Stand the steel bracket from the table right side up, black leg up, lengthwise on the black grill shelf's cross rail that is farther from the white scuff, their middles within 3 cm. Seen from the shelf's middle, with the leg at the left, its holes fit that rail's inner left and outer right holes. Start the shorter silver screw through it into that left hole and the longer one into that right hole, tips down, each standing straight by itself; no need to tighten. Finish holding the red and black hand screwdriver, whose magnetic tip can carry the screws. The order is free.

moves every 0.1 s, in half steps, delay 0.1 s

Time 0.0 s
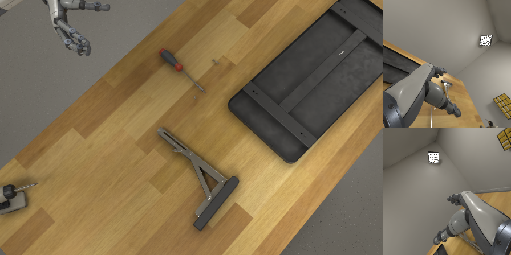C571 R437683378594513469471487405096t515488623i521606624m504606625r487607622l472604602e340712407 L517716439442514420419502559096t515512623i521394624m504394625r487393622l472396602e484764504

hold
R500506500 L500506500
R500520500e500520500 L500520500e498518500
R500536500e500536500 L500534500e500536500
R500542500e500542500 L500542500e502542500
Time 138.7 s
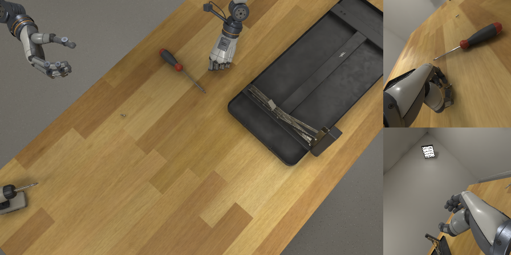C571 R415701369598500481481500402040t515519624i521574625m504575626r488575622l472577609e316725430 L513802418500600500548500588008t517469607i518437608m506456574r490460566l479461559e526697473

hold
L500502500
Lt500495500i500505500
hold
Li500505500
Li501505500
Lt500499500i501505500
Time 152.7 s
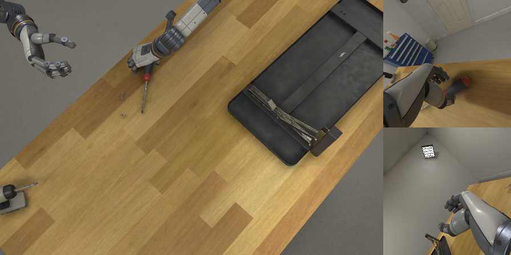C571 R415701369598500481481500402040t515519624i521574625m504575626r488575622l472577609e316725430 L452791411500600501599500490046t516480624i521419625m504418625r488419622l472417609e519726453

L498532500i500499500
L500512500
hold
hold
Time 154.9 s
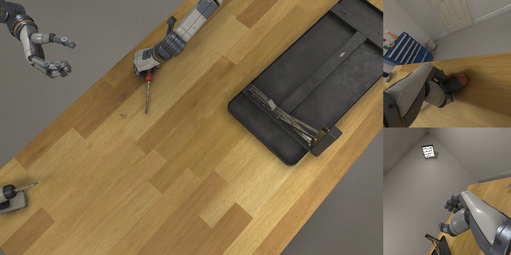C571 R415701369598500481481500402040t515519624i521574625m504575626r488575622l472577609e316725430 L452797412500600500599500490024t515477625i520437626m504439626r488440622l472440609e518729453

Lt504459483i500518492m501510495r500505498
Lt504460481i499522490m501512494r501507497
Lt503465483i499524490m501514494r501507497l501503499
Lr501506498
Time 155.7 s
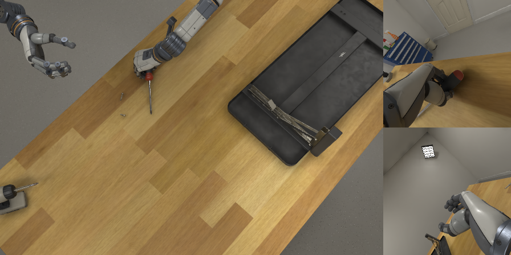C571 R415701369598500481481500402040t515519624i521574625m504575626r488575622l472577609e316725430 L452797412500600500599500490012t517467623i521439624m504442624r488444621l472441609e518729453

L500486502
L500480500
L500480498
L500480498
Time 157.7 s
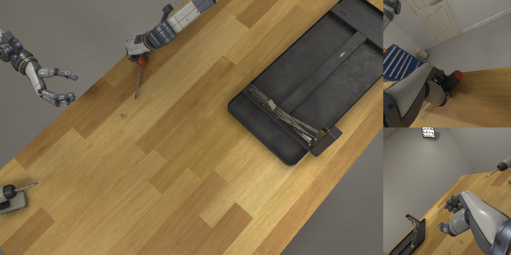C571 R403746368598520495495498400040t515519624i521574625m504575626r488575622l472577609e310728441 L447791424500600504596501472011t516467623i521439624m503442624r488444621l473441609e518728454

R475590496500492514500 L490498526502512500500
R477592498500492512500e514494473 L488498524502510500500
R477590496502492512500e517498471 L488498524502510500500
R477592496502492514500e521506470 L490498526502510500500t499466484l501502499
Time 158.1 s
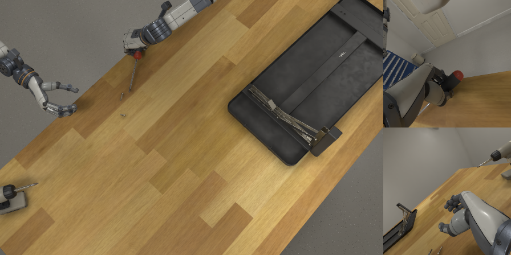C571 R398766368596529501502499400040t515519624i521574625m504575626r488575622l472577609e312726436 L444790430501600506593501464011t516467623i521439624m503442624r488444621l473441609e518729453

R479586497502492514500e524512474 L490498524502510500500
R488550498e516508485 L494498515
R496518501500498502500
L500500500
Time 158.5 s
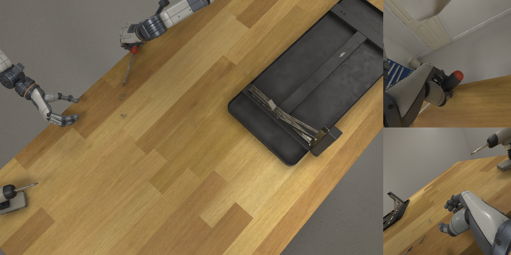C571 R393783367593537507507500400040t515519624i521574625m504575626r488575622l472577609e317727431 L442790435502600507591501458011t516467623i521439624m503442624r488444621l473441609e517729453

R500500500
hold
hold
L497506496498498500500
L493514495496496501500t498467484r500504499
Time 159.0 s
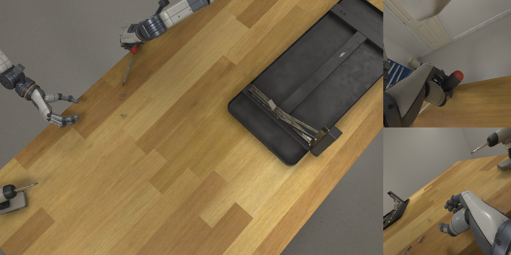C571 R393783367593537507508500400040t515519624i521574625m504575626r488575622l472577609e317727431 L442790435502600507591501458011t516467623i521439624m503443624r488444621l473441609e517730453

L493518495496496503500
L493518493496496503500
L495514493498496500500r501505498
L495508493
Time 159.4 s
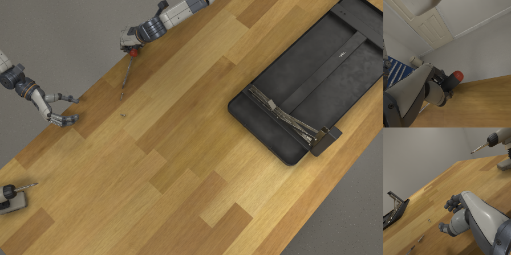C571 R393783367593537507508500400040t515519624i521574625m504575626r488575622l472577609e317727431 L441794433500600504592501461011t515467623i521439624m503442624r488443621l473441609e516732453

L497506492
L499504492498500500500
hold
hold
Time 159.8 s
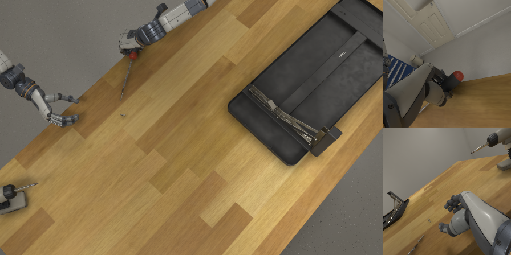C571 R393783367593537507508500400040t515519624i521574625m504575626r488575622l472577609e317727431 L440795432500600504592501462011t515467623i521439624m503442624r488443621l473441609e516732452

hold
L502500500
hold
L504500499
hold
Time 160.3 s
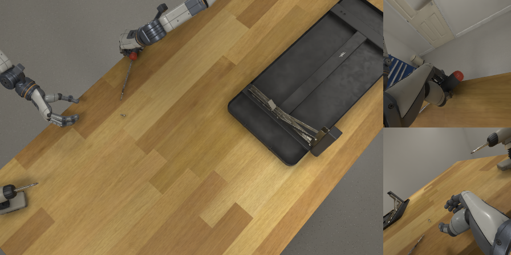C571 R393783367593537507508500400040t515519624i521574625m504575626r488575622l472577609e317727431 L441795431500600503592501462011t515467623i521439624m503442624r488443621l473441609e516732452

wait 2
L502498500
L502498498
hold
L499500496
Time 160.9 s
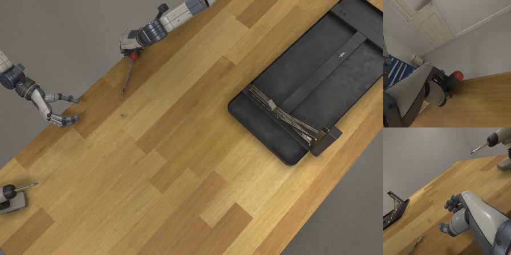C571 R393783367593537507508500400040t515519624i521574625m504575626r488575622l472577609e317727431 L441795431500600503592501462011t515467623i521439624m503442624r488443621l473441609e516732452

hold
L500500498
L499500496
hold
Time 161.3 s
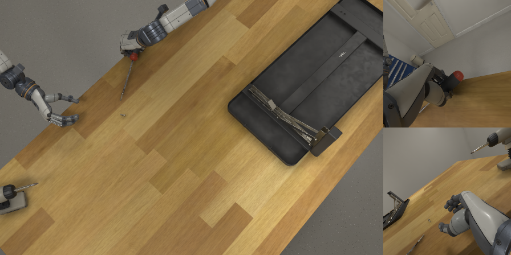C571 R393783367593537507508500400040t515519624i521574625m504575626r488575622l472577609e317727431 L441795431500600504592501462011t515467623i521439624m503442624r488443621l473441609e516732452

hold
hold
hold
hold
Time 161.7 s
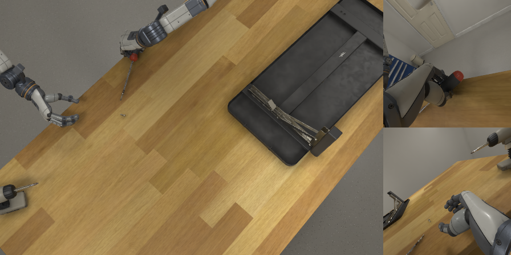C571 R393783367593537507508500400040t515519624i521574625m504575626r488575622l472577609e317727431 L441795430500600503592501462011t515467623i521439624m503442624r488443621l473441609e516732452

hold
L498500498
L498502498
hold
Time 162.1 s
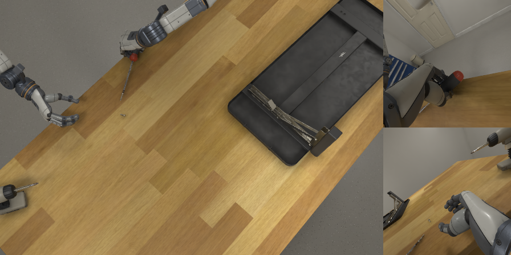C571 R393783367593537507508500400040t515519624i521574625m504575626r488575622l472577609e317727431 L441795430500600503592501462011t515467623i521439624m503442624r488443621l473441609e515732452

hold
L500500500
hold
hold
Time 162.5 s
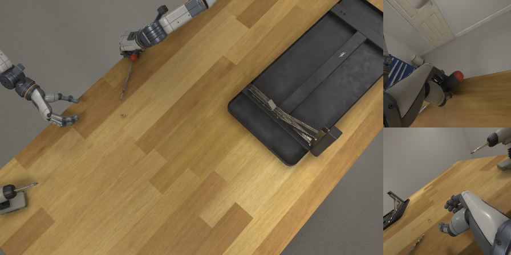C571 R393783367593537507508500400040t515519624i521574625m504575626r488575622l472577609e317727431 L441796430500600503592501462011t515467623i521439624m503442624r488444621l473441609e515733452

Lt499468485i499523490l500503499
hold
L500498500
L500496500
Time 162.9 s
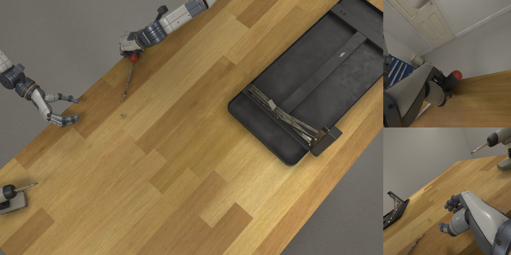C571 R393783367593537507508500400040t515519624i521574625m504575626r488575622l472577609e317727431 L441796430500600503592501462010t514467622i516440624m503443624r488445621l472442608e515733452

L500496500
L500496500
L500496500
hold
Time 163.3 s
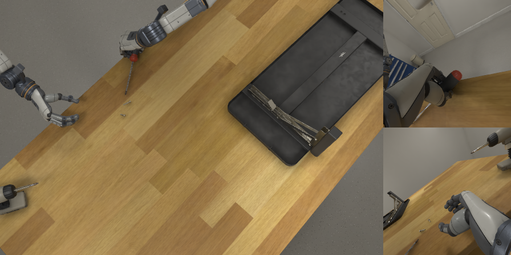C571 R393783367593537507508500400040t515519624i521574625m504575626r488575622l472577609e317727431 L441795430500600504592501462010t514467622i516440624m503443624r488445621l472442608e515732452

hold
hold
hold
hold
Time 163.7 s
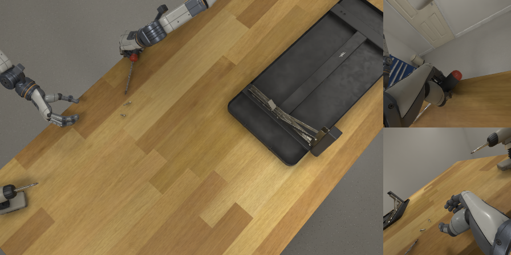C571 R393783367593537507508500400040t515519624i521574625m504575626r488575622l472577609e317727431 L441795430500600503592501462010t514467622i516440624m503443624r488445621l472442608e515732452

hold
L500498500r500503499l500502500
hold
hold
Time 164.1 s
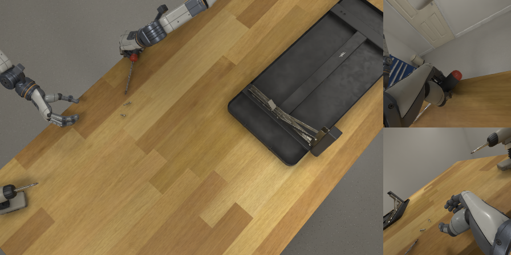C571 R393783367593537507508500400040t515519624i521574625m504575626r488575622l472577609e317727431 L441795430500600504592501462010t514467622i516440624m503443624r488445621l472442608e515732452

L523498490500510500500l501503499
L546496482498522500500
L553496479498526500500
L551496479500526500500
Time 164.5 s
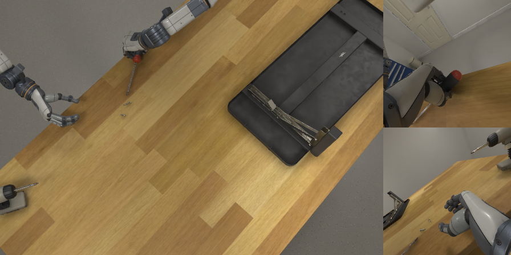C571 R393783367593537507508500400040t515519624i521574625m504575626r488575622l472577609e317727431 L446794428500600503589501455010t514467622i516440624m503443624r488445621l471443608e516731452

L553496479500526500500
L553496479498526500500
L553494479498526500500
L549494480498526500500
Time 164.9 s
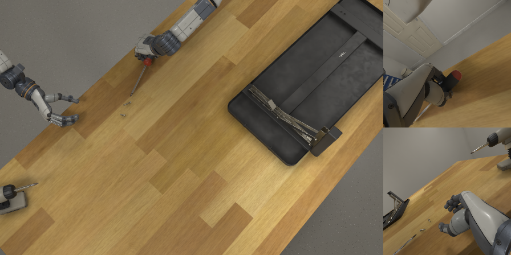C571 R393783367593537507508500400040t515519624i521574625m504575626r488575622l472577609e317727431 L457793424500600502578501438010t514467622i516440624m503443624r488445621l471443608e517728451

L547496476498526500500t499469486i504523490r500503499l501503499
L544500472498526500500
L539502469500526500500
L531502467500526498500
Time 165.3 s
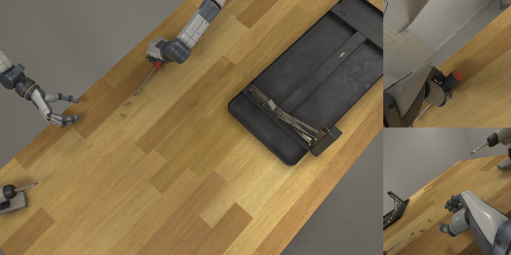C571 R393783367593537507508500400040t515519624i521574625m504575626r488575622l472577609e317727431 L468793418500600501565501424010t514467623i517440624m503443624r488445621l471443608e516727448

L524504464498526498500
L522504460498526500500
L521506458500526500500
L521506458500526498500
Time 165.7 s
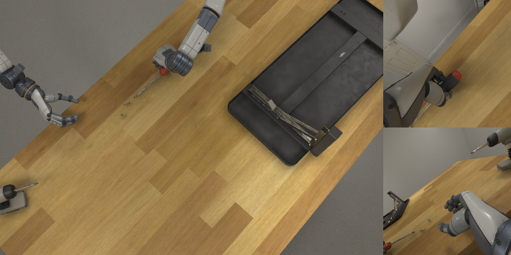C571 R393783367593537507508500400040t515519624i521574625m504575626r488575622l472577609e317727431 L474794410500600501548501412010t514467623i517440624m503443624r488445621l471443608e512729442

L521506458498526498500
L519506458498526500500
L519506458500526500500
L520504460500524500500e472494464
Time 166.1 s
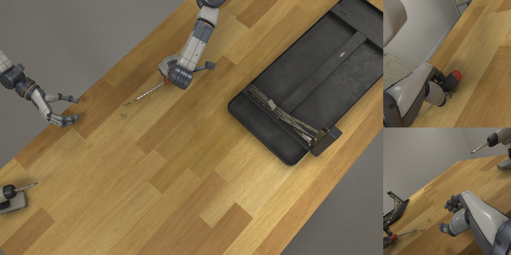C571 R393783367593537507508500400040t515519624i521574625m504575626r488575622l472577609e317727431 L479795400500600501527501404010t514467623i517440624m503443624r488445621l471443608e504730431

L512502476498514500500e486490478
hold
hold
hold
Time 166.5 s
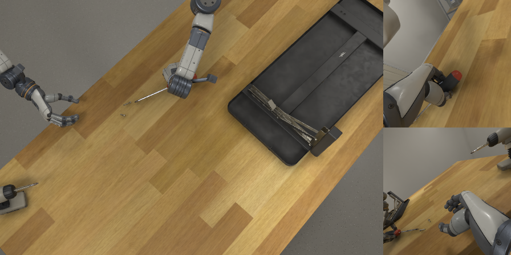C571 R393783367593537507508500400040t515519624i521574625m504575626r488575622l472577609e316727431 L482796396500600501518501402010t514467623i517440624m503444624r488445621l471443608e502729429

L496500503500500500500
L492502503
L490502504
L490502504
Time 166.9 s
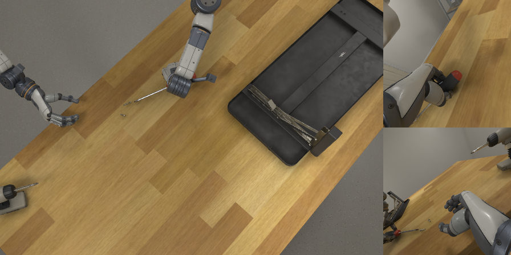C571 R393783367593537507508500400040t515519624i521574625m504575626r488575622l472577609e316727431 L481796396500600500518501402010t514467623i517440624m503444624r488445621l471443608e502729429

L492500503
L496500501
hold
hold
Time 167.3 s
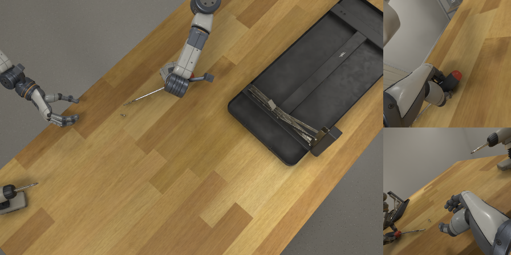C571 R393783367593537507508500400040t515519624i521574625m504575626r488575622l472577609e316727431 L479796397500600500518501402010t514467623i517440624m503444624r488445621l471443608e502729429

hold
L498500500
L496500499
L496500499
L498500498
L498500498
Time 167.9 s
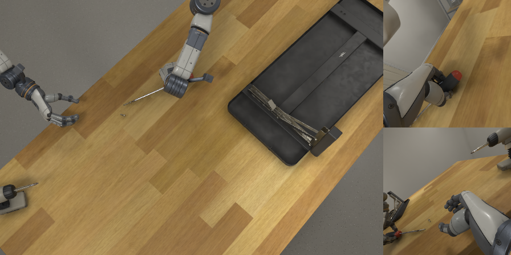C571 R393783367593537507508500400040t515519624i521574625m504575626r488575622l472577609e316727431 L479796396500600501518501402010t514467623i517440624m503444624r488445621l471443608e502730429

L496500499
L496500499
L496498499
hold
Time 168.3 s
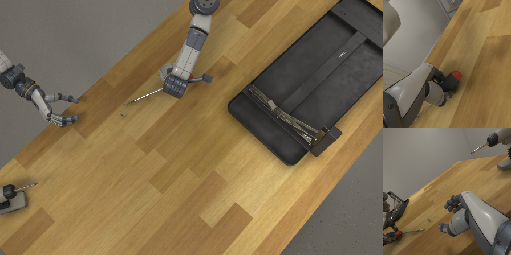C571 R393783367593537507508500400040t515519624i521574625m504575626r488575622l472577609e316727431 L478797396500600501518501402010t514467623i517440624m503444624r488445621l471443608e501730428

hold
L500500500
Lm501509496r500503499l501504499
hold
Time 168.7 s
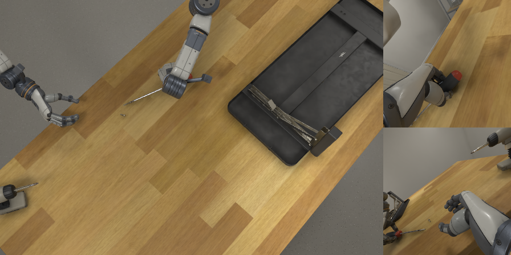C571 R393783367593537507508500400040t515519624i521574625m504575626r488575622l472577609e316727431 L478796396500600500518501402010t514467623i517440624m503444624r488445621l471443608e501730428

hold
L500500500r500501500l501502499
hold
hold
